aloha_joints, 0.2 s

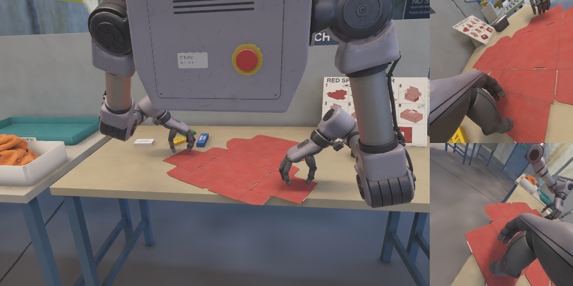R joints -3 16 99 -126 96 91, 331 -163 38, 0 0 -100, -9 100 0, 46, tips 15 16 124, 23 77 126, 5 78 125, -14 78 122, -35 79 109. L joints 26 24 55 -121 78 96, 543 299 37, 0 0 -100, -43 90 0, 46, tips 15 -16 124, 23 -77 126, 5 -77 125, -14 -79 122, -35 -79 109. Torso joints 505. Base. Camera -573 -111 520, 90 22 -37, 22 -98 -4
[0.451, 0.424, 0.960, -2.114, 1.359, 1.671, 0.48, 0.015, -0.016, 0.124, 0.023, -0.077, 0.126, 0.005, -0.077, 0.125, -0.014, -0.079, 0.122, -0.035, -0.079, 0.109, -0.057, 0.287, 1.725, -2.205, 1.674, 1.585, 0.48, 0.015, 0.016, 0.124, 0.023, 0.077, 0.126, 0.005, 0.078, 0.125, -0.014, 0.078, 0.122, -0.035, 0.079, 0.109, 0.505, 0.000, 0.000, 0.000]

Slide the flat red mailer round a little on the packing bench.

[0.454, 0.415, 0.920, -2.116, 1.334, 1.640, 0.48, 0.015, -0.016, 0.124, 0.023, -0.078, 0.126, 0.005, -0.077, 0.125, -0.014, -0.078, 0.122, -0.035, -0.079, 0.109, -0.062, 0.279, 1.694, -2.216, 1.650, 1.555, 0.48, 0.015, 0.016, 0.124, 0.023, 0.078, 0.126, 0.005, 0.077, 0.125, -0.014, 0.078, 0.122, -0.034, 0.079, 0.109, 0.505, 0.000, 0.000, 0.000]
